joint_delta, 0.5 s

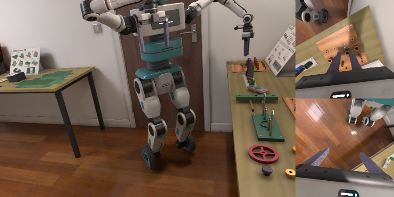R joints 121 50 -98 113 -66 97 -117, 388 -209 1076, 0 0 -100, 0 100 0, 128. L joints 31 117 -77 95 117 -49 1, 185 651 842, 0 -1 -100, -50 87 -1, 34. Torso joints 358. Base. Camera 1389 -687 1264, -86 34 -39, 42 90 -13

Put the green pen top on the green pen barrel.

L501443441458498558459500 B500500500
